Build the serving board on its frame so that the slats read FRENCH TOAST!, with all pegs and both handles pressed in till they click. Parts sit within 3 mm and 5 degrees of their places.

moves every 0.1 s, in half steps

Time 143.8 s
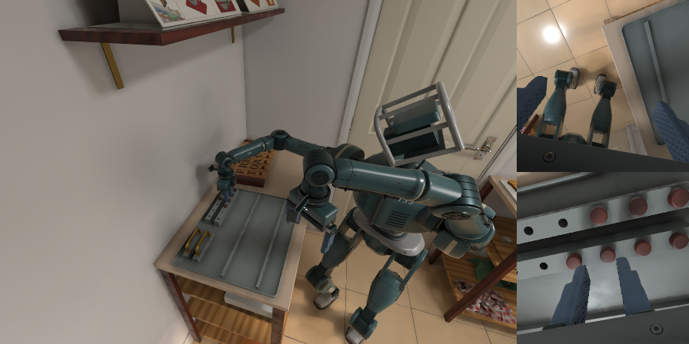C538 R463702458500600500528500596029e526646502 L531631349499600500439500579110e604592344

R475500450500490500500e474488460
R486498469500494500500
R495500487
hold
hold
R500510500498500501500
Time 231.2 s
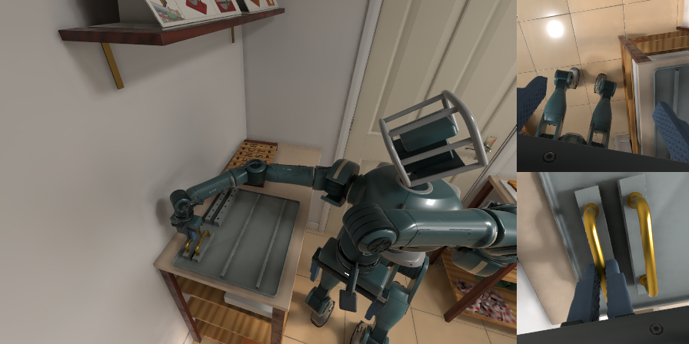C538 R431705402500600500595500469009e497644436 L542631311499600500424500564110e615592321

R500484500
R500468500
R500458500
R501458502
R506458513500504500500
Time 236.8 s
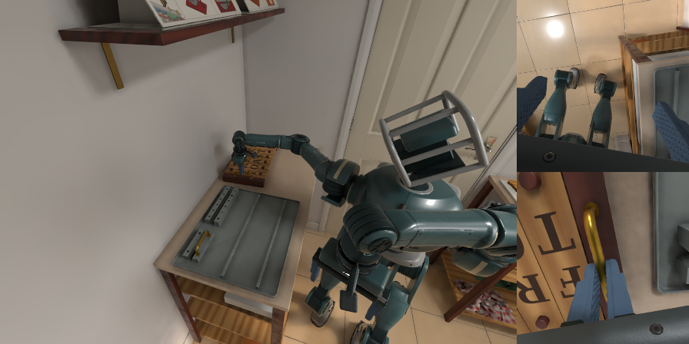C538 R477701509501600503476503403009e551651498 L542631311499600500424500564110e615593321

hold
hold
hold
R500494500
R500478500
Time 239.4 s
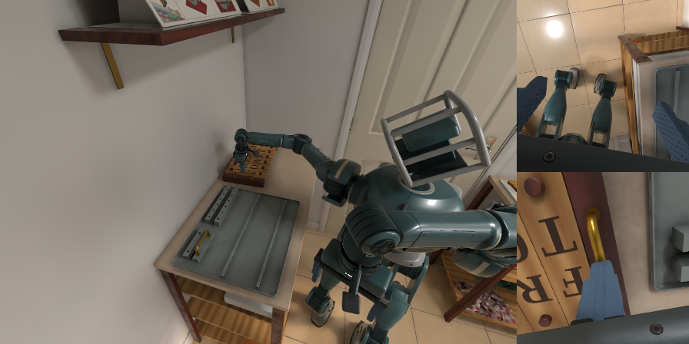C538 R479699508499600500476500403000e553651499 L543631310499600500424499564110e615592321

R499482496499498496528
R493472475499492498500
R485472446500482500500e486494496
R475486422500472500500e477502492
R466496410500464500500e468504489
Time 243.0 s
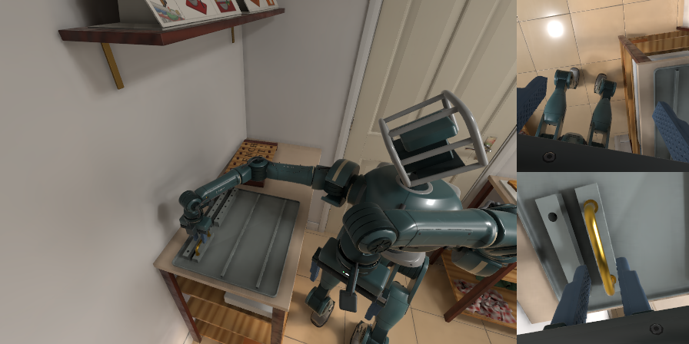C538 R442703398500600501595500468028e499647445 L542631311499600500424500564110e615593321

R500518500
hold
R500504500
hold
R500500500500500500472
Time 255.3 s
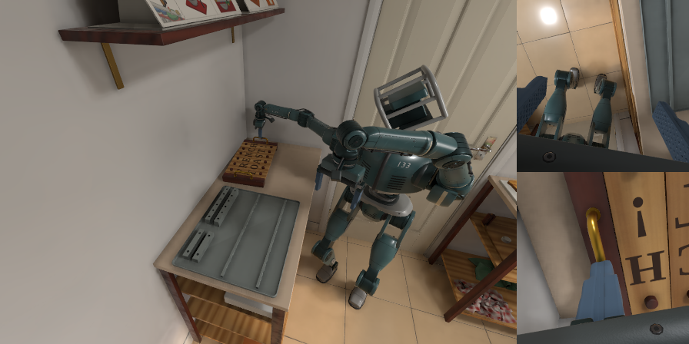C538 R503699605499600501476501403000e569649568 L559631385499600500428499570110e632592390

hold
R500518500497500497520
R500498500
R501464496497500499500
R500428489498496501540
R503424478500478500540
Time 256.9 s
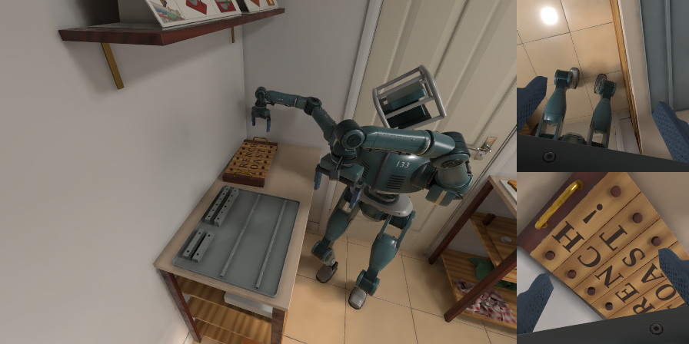C538 R504670581500600501576501436110e577630569 L558631385499600500428500570110e632593390

R502466454499438498500e508470493
R501474463500452500500e506470493
R502482476500468500500e504478494
R500492489498484501500
R499498496
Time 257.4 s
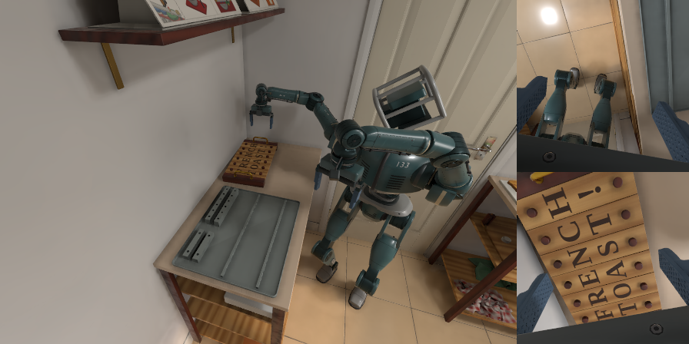C538 R505664573500600500595500468110e579624568 L558631385499600500428500570110e632593391

hold
hold
hold
hold
hold
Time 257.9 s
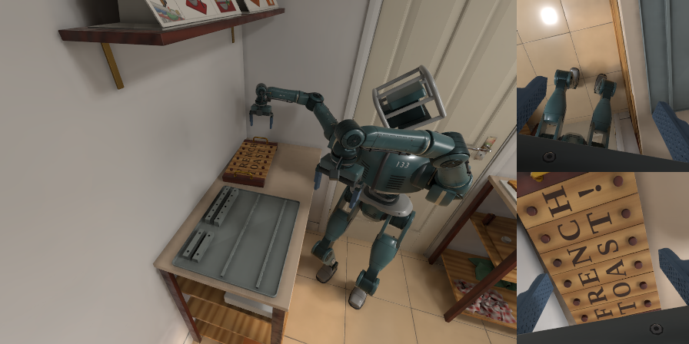C538 R505664573500600500595500469110e579624568 L558631386499600500428500570110e632593391

hold
hold
hold
hold
hold
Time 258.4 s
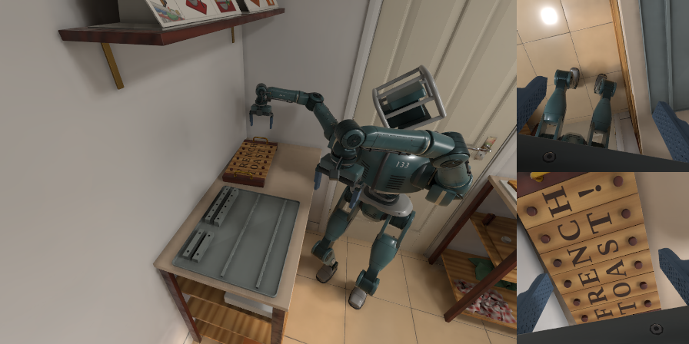C538 R505664573500600500595500468110e579624568 L558631386499600500428500570110e632593391

done
